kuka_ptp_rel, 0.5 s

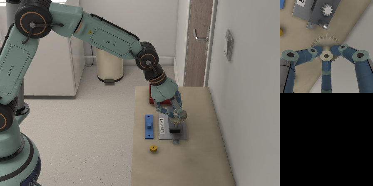R joints -19 13 98 -7 33 12, 539 182 142, 41 13 -90, 89 16 43, 18, tips 0 -17 146, 15 8 146, -15 9 146. Torso joints 202. Base. Camera 657 -823 890, -20 81 -55, 97 24 0

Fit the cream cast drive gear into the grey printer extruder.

PTP_REL {A1 -8.55, A2 12.50, A3 -19.90, A4 0.70, A5 22.87, A6 9.09}
GRIP(3.1)
